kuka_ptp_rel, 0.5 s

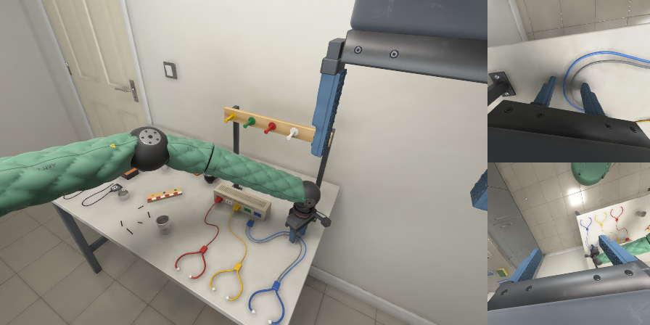R joints 164 69 -125 119 -52 110 -131, 487 -419 648, 0 0 -100, 0 100 0, 110. L joints 88 -11 -121 48 110 -66 128, 890 -261 17, 0 0 -100, -95 30 0, 48. Torso joints 711. Camera 283 -403 760, 69 44 -58, 54 -84 1

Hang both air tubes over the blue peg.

L: PTP_REL {A1 -0.42, A2 -0.02, A3 0.08, A4 -0.24, A5 -0.33, A6 0.09, A7 -0.06}
